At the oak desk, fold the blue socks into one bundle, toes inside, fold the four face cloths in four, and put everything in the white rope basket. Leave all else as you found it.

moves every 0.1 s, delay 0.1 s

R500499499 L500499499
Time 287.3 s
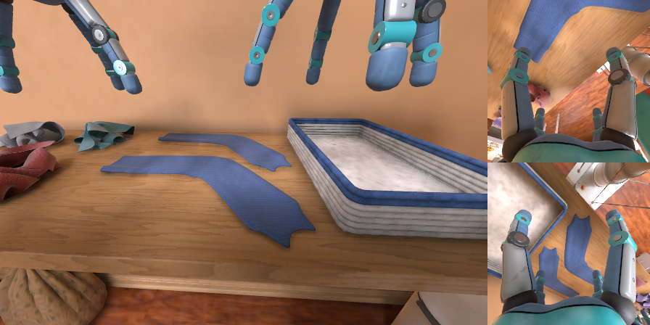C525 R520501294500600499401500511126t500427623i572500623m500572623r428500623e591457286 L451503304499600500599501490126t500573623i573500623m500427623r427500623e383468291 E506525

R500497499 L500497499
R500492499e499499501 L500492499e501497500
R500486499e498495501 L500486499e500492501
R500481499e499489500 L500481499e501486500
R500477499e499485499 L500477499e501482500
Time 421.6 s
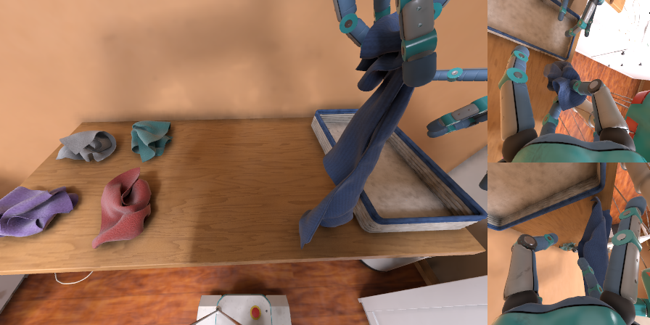C548 R572542302436576513427446459047t500470623i592500612m500530623r404500609e642491233 L532514299548586483581450471003t500511622i575500622m500495622r425500622e436479298 E500548

R504498499496507495500 L484515516501500502500
R504499499497507495500 L485514514501500502500
R504499499497507496500 L486514513501499502500
R503498499497506496500 L486514513501498503500
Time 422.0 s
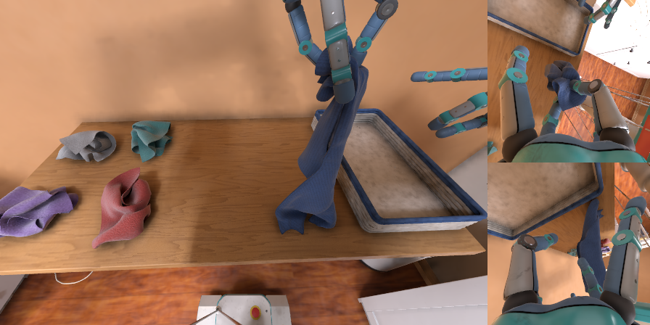C548 R574542302444581516419450471047t500470623i592500612m500530623r404500609e643488234 L525521306545588484583453470003t500510622i575500622m500495622r425500622e432481297 E500548

R503498499497506496500 L486514513501497503500
R503498500497506496500 L487514512501497503500
R503499500497506496500 L487515512501497503500
R503499499497505496500 L486514512501497503500
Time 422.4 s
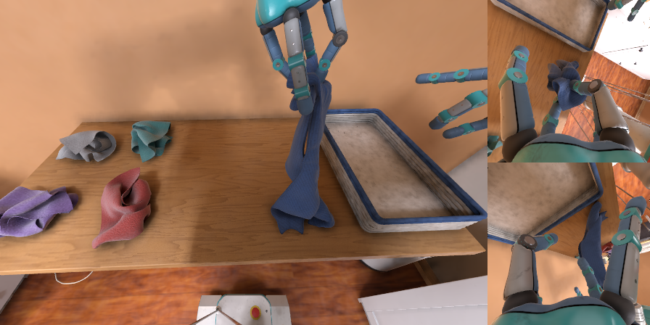C548 R576542302451585517414454481047t500470623i592500612m500530623r404500609e643486235 L519528312542590487586456473003t500510622i575500622m500495622r425500622e429483297 E500548

R502498499497505497500 L486514512501497503500
R502498499497506496500 L486514511501497504500
R503499499497506496500 L487513509501497503500
L492508505501498502500
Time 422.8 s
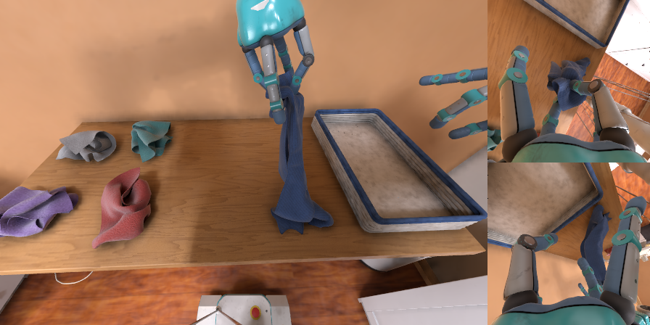C548 R577542302457589517410458491047t500470623i592500612m500530623r404500609e643485236 L513535318537592490589461477003t500510622i575500622m500495623r425500622e426485297 E500548

hold
hold
hold
L500498499
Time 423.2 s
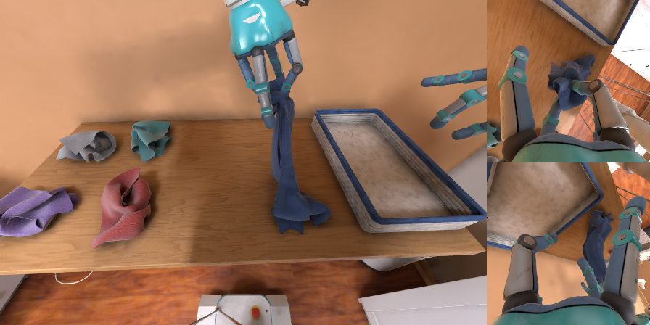C548 R577542302459590517409460494047t500470623i592500612m500530623r404500609e643485236 L511537319536593491590463478003t500510622i575500622m500495623r425500622e425486296 E500548

hold
hold
R501499500499503498500 L494505502500499501500
R502498500498505497500 L487512505501497502500
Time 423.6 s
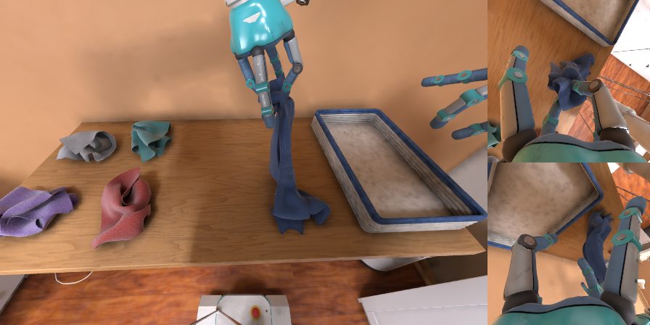C548 R577542302459590517409460494047t500470623i592500612m500530623r404500609e643485236 L511537319536593491590463478003t500510622i575500622m500495623r425500622e425486296 E500548

R502498500497506496500 L484515506501496503500
R503499499497506496500 L484515504501497504500
R503499499497505496500 L485516502501497504500
R503499499497505496500 L484515502501497504500
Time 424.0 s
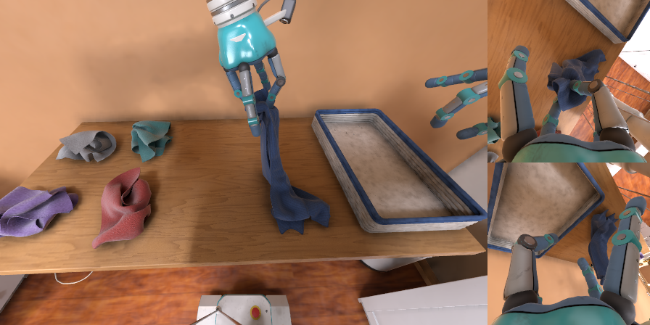C548 R579542303465592516407465503047t500470623i592500612m500530623r404500609e643484238 L504544322532595494593467482003t500510622i575500622m500495623r425500622e422488296 E500548

R502498499497506497500 L483515502501497504500
R503498500497506497500 L483516501500497504500
R503499500497505496500 L483515501500496504500
R503499499498505496500 L483515501501496504500
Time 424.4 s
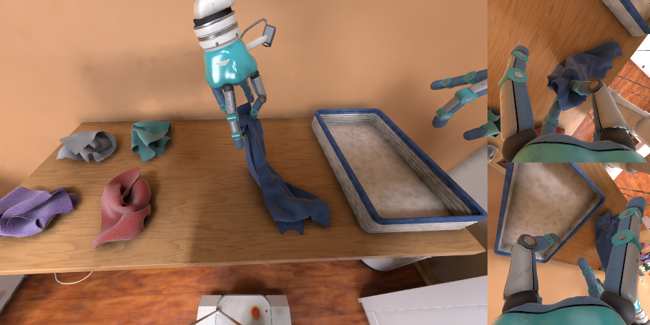C548 R580542302472595514405470512047t500470623i592500612m500530623r404500609e642484240 L497551323527596496595473486003t500510622i575500622m500494623r425500622e418490294 E500548

R503498499498506496500 L483515501501497504500
R503498499497506496500 L483515501501497504500
R503499500497506496500 L483515501501497505500
R503499500497506496500 L483515501500497505500
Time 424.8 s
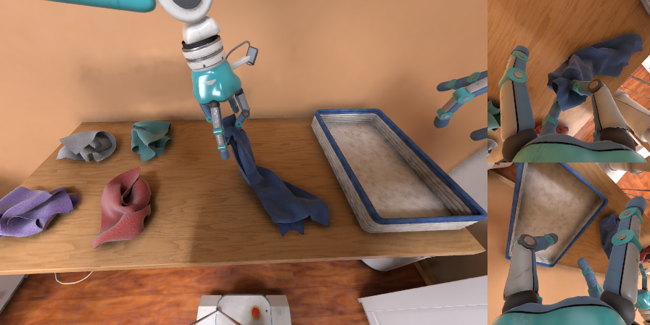C548 R582542302479597513405476521047t500470623i592500612m500530623r404500609e642484242 L489558323521598498597479491003t500510622i575500622m500494623r425500622e415492293 E500548

R503499499497505497500 L482514501500497504500
R502498499497505497500 L482514501500498503500m500541451
R502498499497505497500 L482514501501498504500
R502499500498505497500 L482514501501498504500
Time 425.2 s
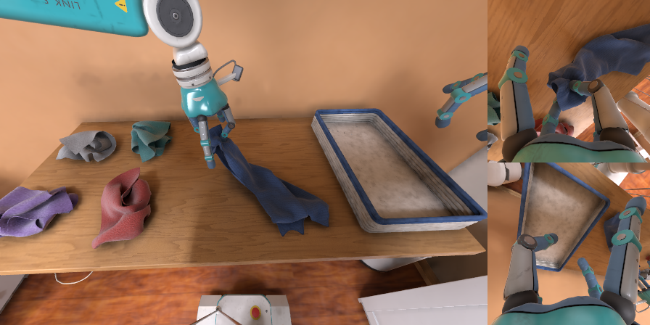C548 R583542302485598510406483530047t500470623i592500612m500530623r404500609e641485245 L481565324515599499599485494003t500510622i575500622m500494623r425500622e412494292 E500548

R503499500498505496500 L482514501500499504500
R503498500497505496500 L481514501500499504500
R502498500497505497500 L481513501500498504500
R502499499498505497500 L481513500500498503500
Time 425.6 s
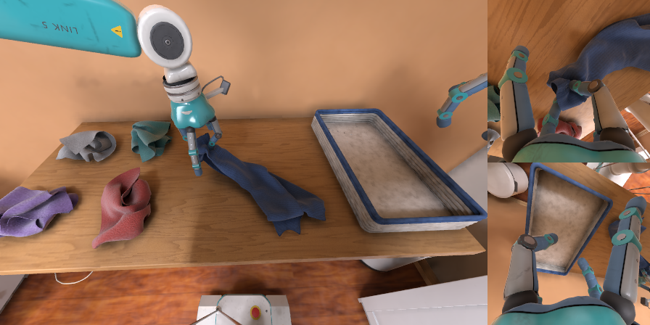C548 R584542303491599506408489538047t500470623i592500612m500530623r404500609e639485247 L473572325509600500600491497003t500510622i575500622m500494623r425500622e409496291 E500548

R503499499498505496500 L481513500500498503500
R503499499497505496500 L482513500500499504500
R502499500497505497500 L483511501501499504500
R502499500498504498500 L485509501501499503500
